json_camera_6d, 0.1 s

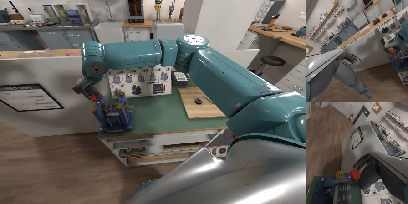R -262 -18 458, 0 67 74, -87 -36 33, 40, tips 15 19 124, 24 74 125, 7 74 125. L -375 -43 117, 0 67 74, 50 64 -58, 96, tips 15 12 123, 21 -106 124, 4 -106 125. Base. Head -30 48. Camera 1380, 0 -67 -74
{"right": {"position": [-0.262, -0.018, 0.458], "rotation": [-0.484, 0.646, -0.590, -0.875, -0.358, 0.326], "gripper": 0.040, "thumb": [0.015, 0.019, 0.124], "index": [0.024, 0.074, 0.125], "middle": [0.007, 0.074, 0.125]}, "left": {"position": [-0.375, -0.043, 0.117], "rotation": [0.866, -0.372, 0.335, 0.500, 0.642, -0.581], "gripper": 0.096, "thumb": [0.015, 0.012, 0.123], "index": [0.021, -0.106, 0.124], "middle": [0.004, -0.106, 0.125]}, "base": [0.000, 0.000, 0.000], "head": [-0.523, 0.836]}

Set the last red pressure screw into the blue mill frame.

{"right": {"position": [-0.262, -0.024, 0.451], "rotation": [-0.484, 0.646, -0.590, -0.875, -0.359, 0.326], "gripper": 0.039, "thumb": [0.015, 0.020, 0.124], "index": [0.024, 0.074, 0.125], "middle": [0.007, 0.075, 0.125]}, "left": {"position": [-0.375, -0.043, 0.117], "rotation": [0.866, -0.372, 0.335, 0.500, 0.642, -0.581], "gripper": 0.096, "thumb": [0.015, 0.012, 0.123], "index": [0.021, -0.106, 0.124], "middle": [0.004, -0.106, 0.125]}, "base": [0.000, 0.000, 0.000], "head": [-0.523, 0.836]}
